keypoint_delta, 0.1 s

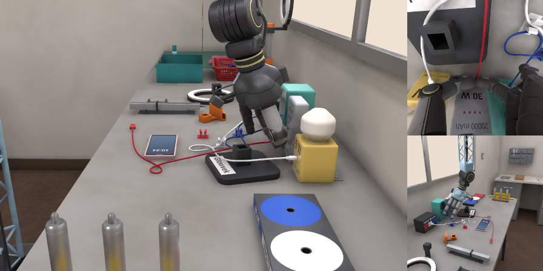R 157 309 815, 34 93 11, -16 -6 99, 0, tips 0 -12 158, 30 101 173, 0 10 161, -30 101 173. Camera 351, 0 34 94, 100 -1 0

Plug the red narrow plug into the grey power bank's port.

R508500500498500504497500504t500503499i500500500m500494497r500500499
